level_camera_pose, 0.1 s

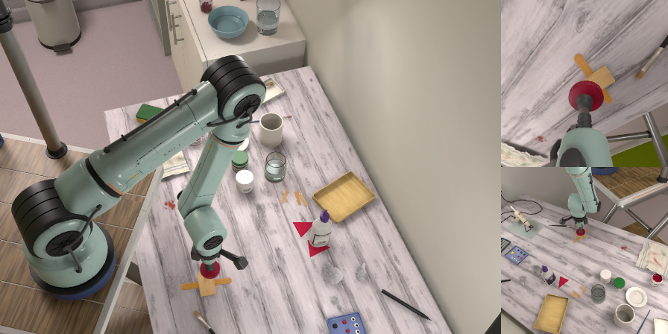R -81 1345 632, 0 100 0, -21 0 -98, 0. Camera 1403, 1 82 58, 100 -2 0
R480836408500600500479500402000

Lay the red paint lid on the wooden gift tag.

R478838404500600500479500402000
